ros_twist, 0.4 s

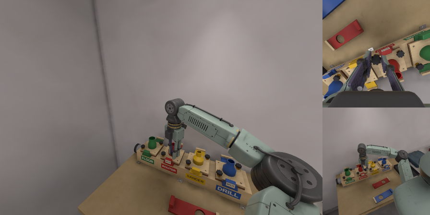R 681 193 188, 1 0 -100, 40 91 0, 26. Base. Camera 240 42 571, 85 43 -29, 45 -89 0

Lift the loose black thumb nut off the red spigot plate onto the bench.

twist: {linear: {x: -0.095, y: 0.008, z: -0.184}, angular: {x: 0.00, y: 0.01, z: -0.70}}
gripper: {position: 0.023}
cmd_vel: {linear: {x: 0.000, y: 0.000}, angular: {z: 0.000}}
